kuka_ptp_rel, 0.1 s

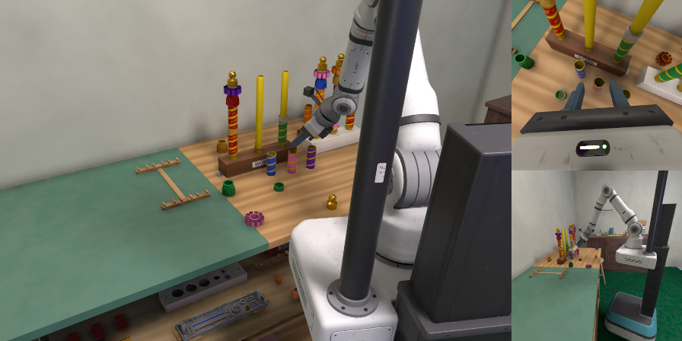R joints 1 35 121 110 26 23, 615 86 914, 50 41 -76, 74 -65 14, 47. Torso joints 531. Base. Camera -639 410 1547, 85 -13 -50, -14 -99 1

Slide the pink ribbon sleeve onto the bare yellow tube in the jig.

PTP_REL {A1 0.37, A2 1.33, A3 -0.25, A4 2.15, A5 1.64, A6 0.54}
